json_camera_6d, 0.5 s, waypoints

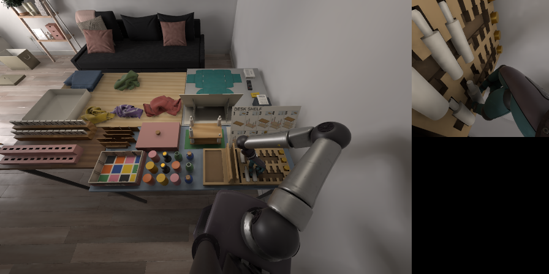R 294 224 827, -9 94 34, 99 6 8, 10, tips 15 29 124, 15 62 125, 7 45 63, -10 43 56, -22 42 51. Camera 868, 0 -54 -84
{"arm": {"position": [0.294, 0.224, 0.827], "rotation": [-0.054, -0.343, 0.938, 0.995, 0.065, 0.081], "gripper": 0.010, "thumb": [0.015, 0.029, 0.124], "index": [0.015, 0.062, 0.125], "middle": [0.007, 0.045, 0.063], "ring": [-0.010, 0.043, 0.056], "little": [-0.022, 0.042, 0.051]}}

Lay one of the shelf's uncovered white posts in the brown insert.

{"arm": {"position": [0.294, 0.230, 0.836], "rotation": [-0.055, -0.278, 0.959, 0.995, 0.069, 0.077], "gripper": 0.000, "thumb": [0.016, 0.042, 0.121], "index": [0.018, 0.047, 0.120], "middle": [0.006, 0.044, 0.063], "ring": [-0.010, 0.043, 0.056], "little": [-0.021, 0.041, 0.051]}}
